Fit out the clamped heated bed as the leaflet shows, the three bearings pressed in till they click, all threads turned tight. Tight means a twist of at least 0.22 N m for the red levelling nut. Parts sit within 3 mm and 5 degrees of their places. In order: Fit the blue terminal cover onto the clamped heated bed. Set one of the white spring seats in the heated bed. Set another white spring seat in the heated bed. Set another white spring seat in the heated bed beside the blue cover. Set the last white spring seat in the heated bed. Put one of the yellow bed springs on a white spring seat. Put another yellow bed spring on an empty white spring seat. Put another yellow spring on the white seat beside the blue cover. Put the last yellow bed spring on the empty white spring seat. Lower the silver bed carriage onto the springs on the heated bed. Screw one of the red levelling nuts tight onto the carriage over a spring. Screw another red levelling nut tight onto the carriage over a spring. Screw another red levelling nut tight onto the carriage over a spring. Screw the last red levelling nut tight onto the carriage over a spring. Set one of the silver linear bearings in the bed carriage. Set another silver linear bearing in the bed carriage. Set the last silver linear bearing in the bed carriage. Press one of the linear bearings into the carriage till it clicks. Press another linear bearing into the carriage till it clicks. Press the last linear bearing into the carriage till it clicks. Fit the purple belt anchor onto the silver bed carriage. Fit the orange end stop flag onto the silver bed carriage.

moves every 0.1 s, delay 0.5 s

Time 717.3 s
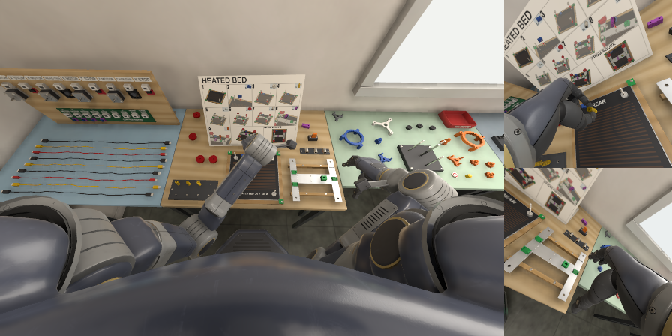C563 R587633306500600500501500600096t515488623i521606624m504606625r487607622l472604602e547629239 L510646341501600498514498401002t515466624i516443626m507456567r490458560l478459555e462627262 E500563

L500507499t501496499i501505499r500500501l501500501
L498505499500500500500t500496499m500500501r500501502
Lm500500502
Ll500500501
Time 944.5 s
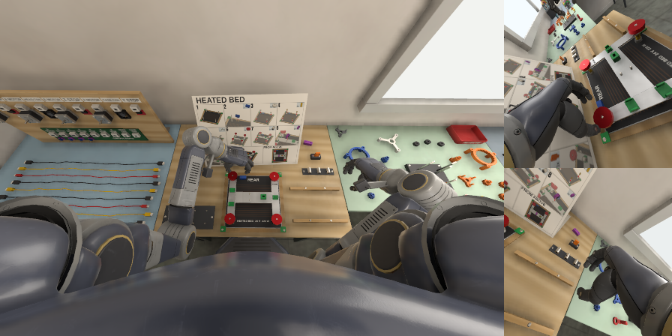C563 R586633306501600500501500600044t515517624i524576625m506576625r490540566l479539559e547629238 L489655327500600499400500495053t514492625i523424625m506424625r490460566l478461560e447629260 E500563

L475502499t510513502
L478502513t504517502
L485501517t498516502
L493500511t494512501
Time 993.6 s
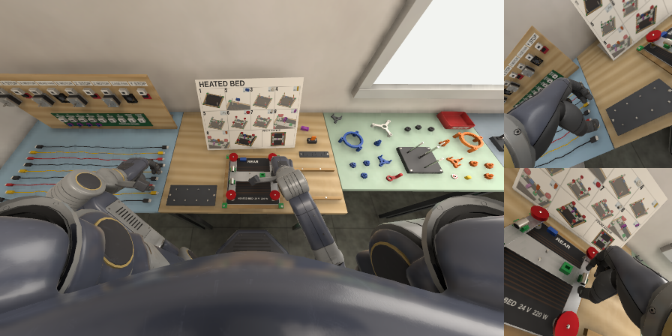C563 R524653322500600506500494600023t515520624i515574626m507543574r490540566l479540559e557627225 L417633309500600500498500400044t515483624i524424626m506424625r490460566l478461560e454629240 E500563

R501485481498500500500
R501493489498500500500
hold
hold
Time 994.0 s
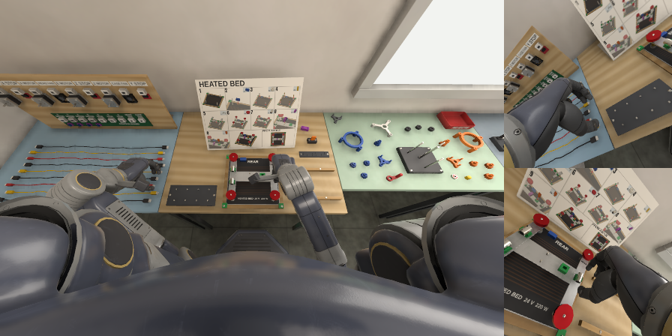C563 R524644318500600503500497600023t515520624i515574626m507543574r490540566l479539560e558627227 L417633309500600500498500400044t515483624i524424626m506424625r490460566l478461560e454629240 E500563

hold
hold
Rt515505501i500506500m499502503r500500501
Rt540527493i501531496m498511532r499500517l500499504
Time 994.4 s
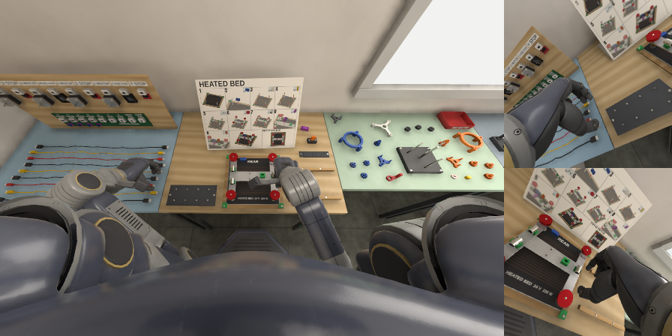C563 R524639312500600500501500600023t515520624i515574626m507543574r490540566l479539560e558627227 L417633309500600500498500400044t515483624i524424626m506424625r490460566l478461560e454629241 E500563

Rt551547477i507557482m496554551r496526548l497508529
Rt535562461i510557474m497598528r492578546l486542544
Rt498562455i508532481m500596493r493597514l480574526
Rt486540470i505512490r496575483l483570499
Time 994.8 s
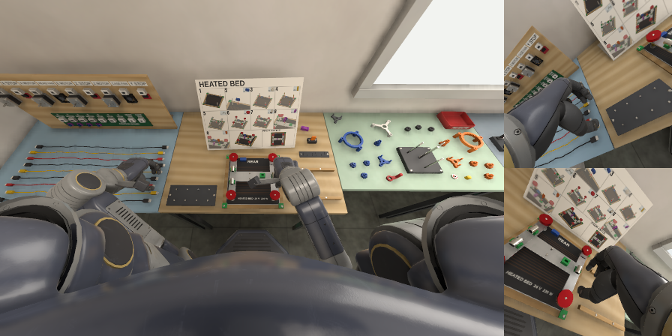C563 R524639312500600500501500600023t516520624i515574626m507543575r490540566l479539560e558627227 L417633309500600500498500400044t515483624i524424626m506424625r490460566l478461560e454629240 E500563

Rt490515488i502505495m502511492r501524488l493535488
Rt498499501i498493507m500495504r501504497l499509494
Rt499486510i492463524m499454520r501479513l500496502
Rt490473513i491430527m500411501r504429509l506466511
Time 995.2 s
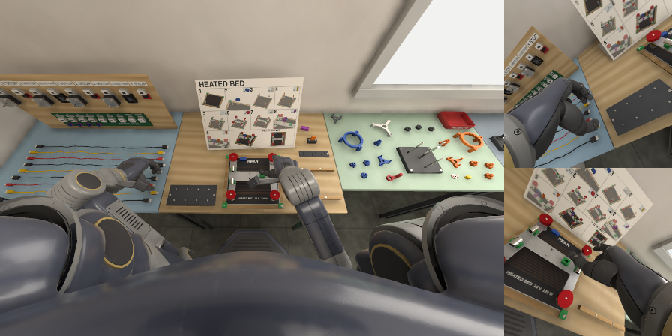C563 R524639312500600500501500600037t573575595i523634606m502619624r484591622l469561602e558627227 L417633309500600500498500400044t515483624i524424626m506424625r490460566l478461560e454629240 E500563

Rt478461508i495426515m502408464r506408474l516432494
Rt468456496i499446501m503445454r505433452l517434465
Rt476469494r503475454l505463459
Rt486483495i501489497m501497491l505492473
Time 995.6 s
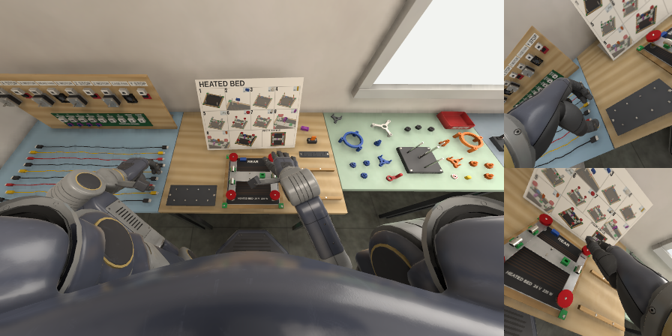C563 R524639312500600500501500600025t559600577i524636606m504644611r483636606l458614593e558627227 L417633309500600500498500400044t515483624i524424626m506424625r490460566l478461560e454629240 E500563

Rm500499494l504500494
R501500500501500500500t497497498m500500495l501500496
R501501503506500500500
R501502506511501500500
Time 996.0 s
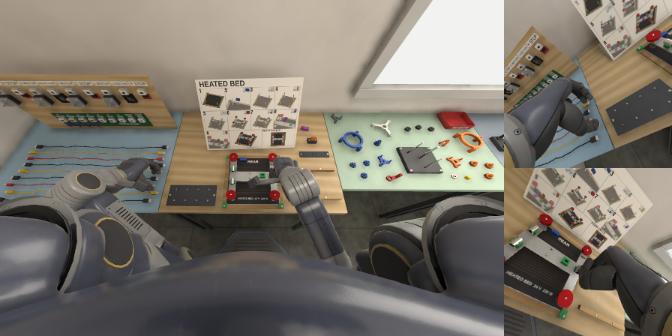C563 R524639312500600500501500600000t532555585i517554626m506544583r489542578l473540577e558627227 L417633309500600500498500400044t515483624i524424626m506424625r490460566l478461560e454629240 E500563

R501504508515501500500
R501504509518501500500
R501505508518500500500
R500506508516500500500
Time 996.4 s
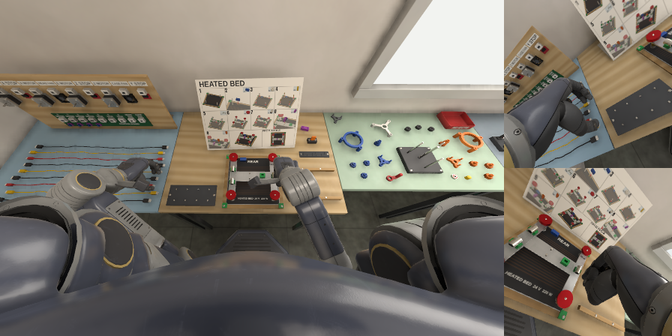C563 R525639312500600502501498600000t522545581i517548625m506543575r490540566l478539561e558627226 L417633309500600500498500400044t515483624i524424626m506424625r490460566l478461560e454629240 E500563

R500508508510500500500
R500511507
R501511505501500501500
R501509501
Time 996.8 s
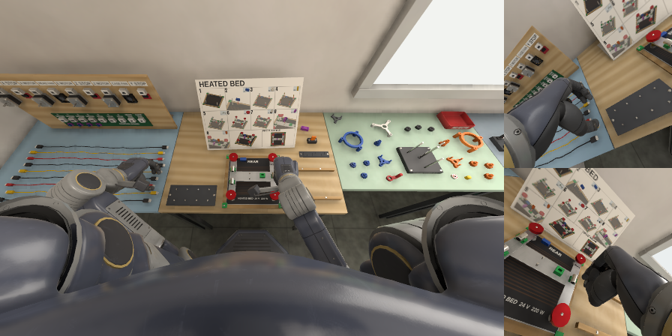C563 R525641317501597525502475597000t521544581i517548625m506543575r490540566l477539559e561623216 L417633309500600500498500400044t515483624i524424626m506424625r490460566l478461560e454629241 E500563

hold
R500501499
hold
hold
